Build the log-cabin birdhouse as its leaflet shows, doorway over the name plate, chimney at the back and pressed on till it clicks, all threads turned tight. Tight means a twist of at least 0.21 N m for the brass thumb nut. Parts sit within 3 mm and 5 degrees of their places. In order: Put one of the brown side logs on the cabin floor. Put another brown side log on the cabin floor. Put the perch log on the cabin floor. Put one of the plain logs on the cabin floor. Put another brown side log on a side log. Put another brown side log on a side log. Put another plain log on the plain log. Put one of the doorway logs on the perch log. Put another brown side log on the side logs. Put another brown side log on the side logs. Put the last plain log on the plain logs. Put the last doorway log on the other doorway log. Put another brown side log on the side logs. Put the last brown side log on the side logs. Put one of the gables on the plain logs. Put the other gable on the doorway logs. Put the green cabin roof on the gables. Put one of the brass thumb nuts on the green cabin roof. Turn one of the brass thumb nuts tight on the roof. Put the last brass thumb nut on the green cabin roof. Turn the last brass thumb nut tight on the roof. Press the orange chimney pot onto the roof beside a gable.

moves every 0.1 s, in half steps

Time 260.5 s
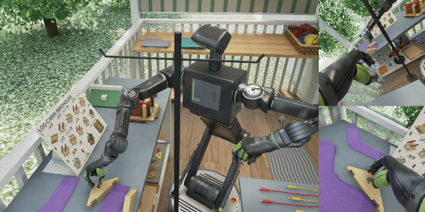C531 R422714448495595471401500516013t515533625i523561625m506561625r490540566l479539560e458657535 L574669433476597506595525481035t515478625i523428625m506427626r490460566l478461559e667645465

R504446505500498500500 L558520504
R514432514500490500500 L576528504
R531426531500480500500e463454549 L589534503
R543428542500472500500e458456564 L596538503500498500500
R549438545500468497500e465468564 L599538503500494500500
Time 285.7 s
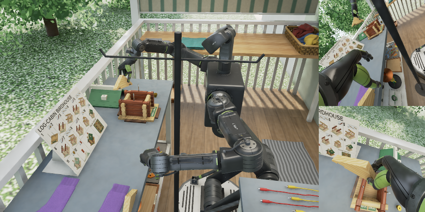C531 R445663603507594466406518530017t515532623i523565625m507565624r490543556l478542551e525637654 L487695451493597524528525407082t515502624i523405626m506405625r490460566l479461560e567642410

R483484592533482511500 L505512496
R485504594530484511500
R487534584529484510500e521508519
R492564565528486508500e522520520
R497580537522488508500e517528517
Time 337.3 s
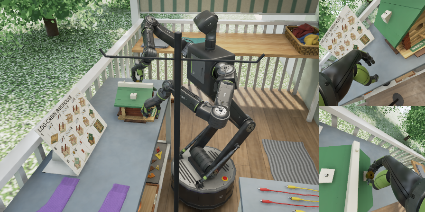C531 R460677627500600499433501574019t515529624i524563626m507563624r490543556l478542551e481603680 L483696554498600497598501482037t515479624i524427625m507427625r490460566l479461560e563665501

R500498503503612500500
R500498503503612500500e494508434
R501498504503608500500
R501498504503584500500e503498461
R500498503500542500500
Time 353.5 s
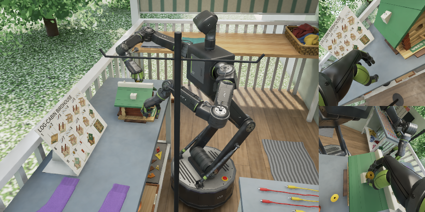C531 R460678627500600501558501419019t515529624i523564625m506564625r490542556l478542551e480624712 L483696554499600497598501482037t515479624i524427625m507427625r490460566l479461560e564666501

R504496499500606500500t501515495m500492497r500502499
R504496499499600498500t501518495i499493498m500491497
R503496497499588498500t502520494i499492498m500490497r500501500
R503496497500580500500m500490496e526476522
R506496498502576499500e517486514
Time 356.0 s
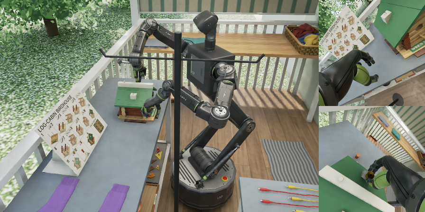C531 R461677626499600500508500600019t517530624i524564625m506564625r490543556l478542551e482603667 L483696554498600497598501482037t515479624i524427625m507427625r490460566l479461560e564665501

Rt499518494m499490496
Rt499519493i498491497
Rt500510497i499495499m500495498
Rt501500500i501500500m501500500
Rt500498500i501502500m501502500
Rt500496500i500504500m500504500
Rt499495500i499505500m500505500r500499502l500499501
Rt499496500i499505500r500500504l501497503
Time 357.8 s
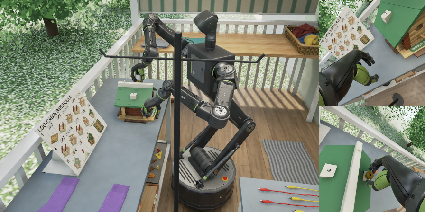C531 R461676626500600500409500540031t515523624i524570626m507570626r490540566l479539559e485600688 L483696554498600497598501482037t515479624i524427625m507427625r490460566l479461560e564665501

R501494502497392500500
R504496502497392500500
R503498500498396501500e513558606
R501498502497404503500
R500496500496412501500
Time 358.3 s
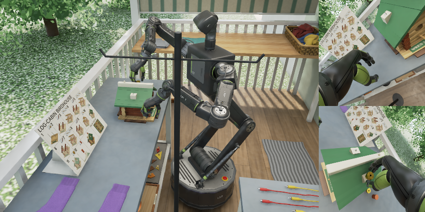C531 R461675627499600501416500445031t515523624i524570626m507570626r490540566l479539559e488613716 L483696554498600497598501482037t515479624i524427625m507427625r490460566l479461560e563665501

R498496501497418500500e504560549
R498498501497424500500
R498498501497424500500
R498498501498422501500
R500498503498416501500e477544491
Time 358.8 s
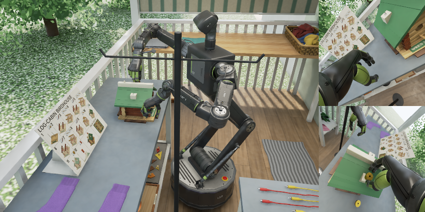C531 R461675627500600501477500403031t515523624i524570626m507570626r490540566l479539559e487625723 L483696554499600497598501482037t515479624i524427625m507427625r490460566l479461560e563665501

R500498503498408501500
R500500500498400501500
R502500499498394501500e455512434
R503500500498392501500
R503498500500390503500
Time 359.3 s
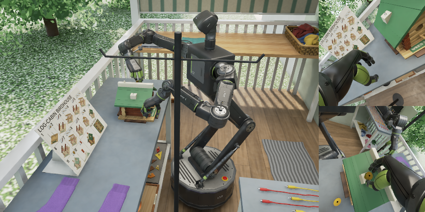C531 R460675627500600500566500425031t515523624i524570626m507570626r490540566l479539559e477632709 L483696554499600497598501482037t515479624i524427625m507427625r490460566l479461560e563665501

R503498500501392502500e463502406
R503500500501390502500e470490399
R503502500501390502500e479488403
R503504500501390502500e486492412
R501506502500390503500e497466419
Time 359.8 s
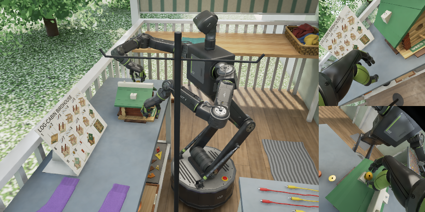C531 R461676626500600499598500518031t515524624i524570626m507570626r490540566l479539559e469631685 L483696554499600497598501482037t515479624i524427625m507427625r490460566l479461560e563665501

R500508503501390504500e512438430
R501504504501396504500e518432441
R503502503501412502500e519446458
R501500502500450500500
R500498503500486500500
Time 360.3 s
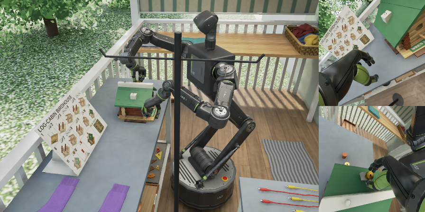C531 R461677626500600500554500584031t515524624i524570626m507570626r490540566l479539559e473618672 L483696554498600497598501482037t515479624i524427625m507427625r490460566l479461560e564665501

hold
hold
hold
Rt500502500i500497500m500497500
Rt500510500i500494500m500494500
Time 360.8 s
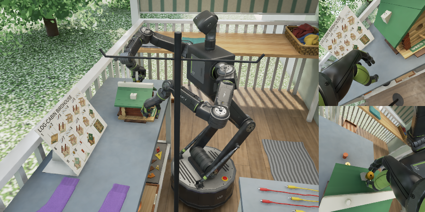C531 R461677627500600500553500585029t515525624i524569626m507569626r490540566l479539559e473618672 L483696554498600497598501482037t515479624i524427625m507427625r490460566l479461560e564665501

Rt500507500
Ri500494500m500494500
Rt500502499i500498499m500498499
Rt501510497i499495498m499495498r500500499l500500499
R501500502t501518494i499492497m499493496r500500497l500500497
Rt502522493i498490497m499491496l501500497
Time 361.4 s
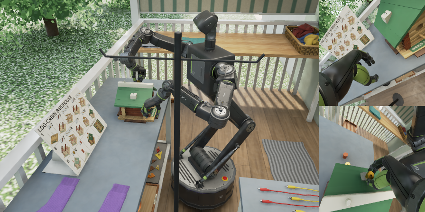C531 R460677627500600500553500584019t515529624i524564625m506564625r490540564l479539557e473618672 L483696554499600497598501482037t515479624i524427625m507427625r490460566l479461560e564665501

Rr500500497
Rr500500497l501501498
Rl500500498
R503498503500530500500r500500497l500500498e500500503
R503498503500570500500r500500497l500500498
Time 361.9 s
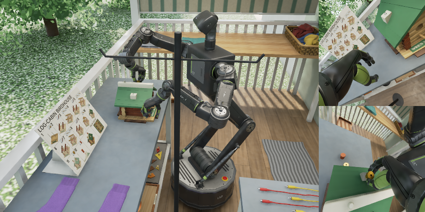C531 R460677627500600500567500574019t515530624i523564625m506563625r490540560l479540554e473618673 L483696554498600497598501482037t515479624i524427625m507427625r490460566l479461560e564665501

R503498503500598500500e497506531
R504498502500608500500r500501498l500501498
R504498502500610500500
R504498502500610500500e501528585
R506496500500612500500r499501499l500501499e506540600
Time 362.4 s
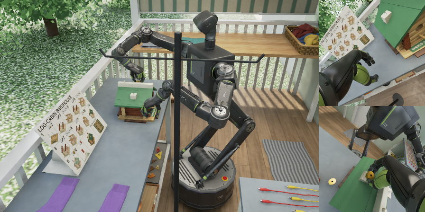C531 R461678627499600501598501482019t514529624i523564625m506563625r490541557l479541552e473621689 L483696554499600497598501482037t515479624i524427625m507427625r490460566l479461560e564665501

R504496499500612500500
R504496499500612500500
R504496499500610500500r500501499
R504496499498608501500e547488581
R505496496498604501500
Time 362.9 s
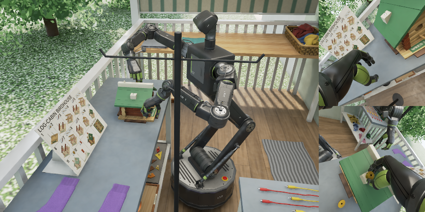C531 R461678627499600501533502406019t514529624i523564625m506563625r490542556l478542551e481623714 L483696554499600497598501482037t515479624i524427625m507427625r490460566l479461560e564665501

R505496496500596500500
R505496496500584500500
R506496495500576500500e523480518
R507496496500572500500e513492512
R507496496501570502500e501500502
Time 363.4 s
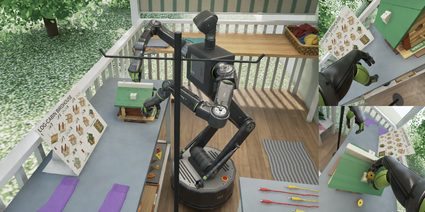C531 R461678627500600501458501409019t512530624i523563625m505564625r490542556l478542551e489618722 L483696554499600497598501482037t515479624i524427625m507427625r490460566l479461560e563665501

R505498496504570502500e488506489
R505498496504576502500t507520494r500501499e478506477
R506498498503584500500
R503500497503594500500
R503500497504604502500
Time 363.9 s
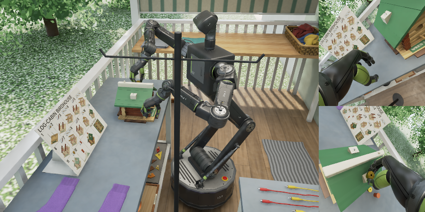C531 R460678627501600500405500468019t513530624i523564625m505564625r490543556l478542551e485616714 L483696554499600497598501482037t515479624i524427625m507427625r490460566l479461560e563665501

R503500497506610500500
R502500499506612500500e478454377
R502500499506614500500
R502500499506614500500e493472386
R501500502504612502500
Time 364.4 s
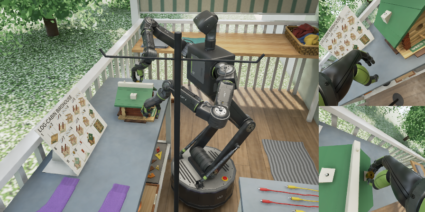C531 R461678626500600500426500567019t515530624i523565625m505564625r490543556l478542551e480605684 L483696554499600497598501482037t515479624i524427625m507427625r490460566l479461560e563665501

R501500502504612502500e494500419
R501500502504610499500i498489497e500496429
R501500502502606499500e505494441
R501498502502584499500e508494457
R501498502502542499500
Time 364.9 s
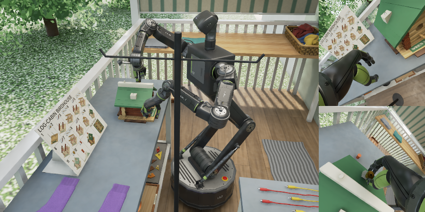C531 R461678626500600500506500600019t516530624i523565625m505564625r490543556l478542551e481604668 L483696554499600497598501482037t515479624i524427625m507427625r490460566l479461560e564665501

hold
R503498503500500500500
hold
Rt502519494m501493498
hold
Rt501513497i499492498m500495499
Rt500503499i500498499m499499499
R501500502t500499500i500502500m499501499
Rt500497500i500504500m500504500
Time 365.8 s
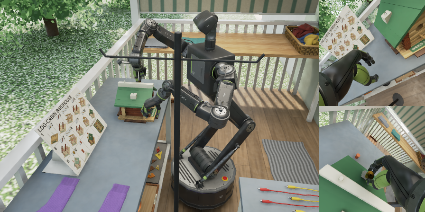C531 R461678626500600500507500600021t516529624i523566625m506564625r490543556l478542551e481604667 L483696554498600497598501482037t515479624i524427625m507427625r490460566l479461560e564665501

Rt500496500i500505500m500505500
hold
Rt500497500i500501500r500498502l500499502
Rr500499504l500499503
R501498502500488500500t499499500r500497504l501497504
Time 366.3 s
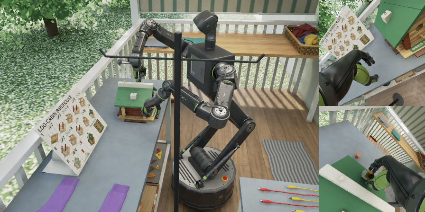C531 R461678626500600500507500600030t516524624i523570625m506569625r490542558l478541553e481604667 L483696554499600497598501482037t515479624i524427625m507427625r490460566l479461560e564665501

R503496503498452501500m501501500r500499506l501499505
R503494503498418501500r500499503
R503492503498400501500r500500502l500500503e513478541
R503492503498394501500r500500502e512482555
R503492503500392500500l500500502e509492573
